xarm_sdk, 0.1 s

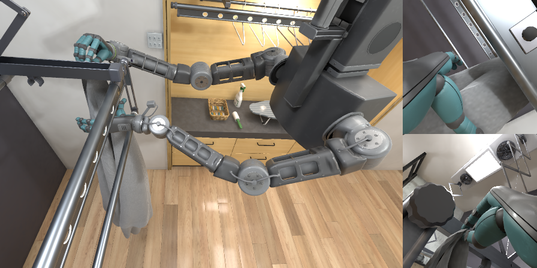R 762 -199 1689, 45 87 -18, 9 16 98, 0, tips 14 37 124, 22 51 126, 5 40 120, -12 43 118. L 761 -176 1527, 48 -88 0, -88 -48 1, 96, tips 16 36 106, 21 -130 107, 4 -131 108, -13 -131 104. Base. Camera 640 429 2015, -28 -62 -73, -95 31 11
right.set_servo_cartesian([761.8, -198.6, 1688.9, 100.3, -0.3, 152.7])
right.set_gripper_position(0)
right.move_thumb(14.2, 37.2, 124.1)
right.move_index(21.8, 50.8, 125.8)
right.move_middle(4.7, 40.4, 119.8)
right.move_ring(-11.7, 42.9, 118.4)
left.set_servo_cartesian([760.7, -176.2, 1526.6, 63.8, -89.6, 55.0])
left.set_gripper_position(850)
left.move_thumb(15.6, 36.0, 106.1)
left.move_index(21.1, -129.6, 106.9)
left.move_middle(3.8, -130.5, 107.8)
left.move_ring(-12.7, -131.1, 104.2)
base.move(0.0, 0.0, 0.0)

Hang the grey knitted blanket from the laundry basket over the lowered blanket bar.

right.set_servo_cartesian([762.3, -199.2, 1693.5, 99.9, -0.4, 152.7])
right.move_thumb(22.0, 81.6, 97.9)
right.move_index(17.6, 21.2, 109.5)
right.move_middle(5.2, 38.6, 118.5)
left.set_servo_cartesian([777.0, -209.4, 1527.5, 90.4, -89.6, 27.8])
